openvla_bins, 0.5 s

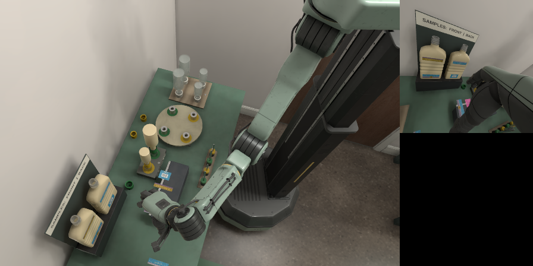R -162 292 1059, -20 55 81, -60 -72 35, 115, tips 19 -13 148, 27 125 149, 5 126 150, -16 126 145. Base. Camera 1361, 5 -47 -88

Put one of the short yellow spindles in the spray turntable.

127 127 128 128 128 128 255 128 128 128 128 128 128 128 128 128 128 128 128 75 133 90
